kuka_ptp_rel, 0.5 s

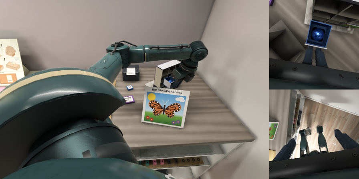R joints 127 31 -97 97 -57 98 -113, 404 -106 351, 0 0 -100, 0 -100 0, 110. L joints 81 51 -79 86 72 -100 121, 519 351 121, 1 23 -97, 100 -3 0, 10. Torso joints 364. Base. Head 57 40. Camera 76 71 501, 42 64 -65, 84 -55 0

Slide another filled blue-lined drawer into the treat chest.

R: PTP_REL {A1 -0.06, A2 0.02, A3 -0.02, A4 -0.08, A5 -0.04, A6 0.01, A7 -0.09}
L: PTP_REL {A1 -0.15, A2 -0.33, A3 -0.02, A4 -2.20, A5 -0.42, A6 0.22, A7 -0.30}
L: GRIP(0.3)
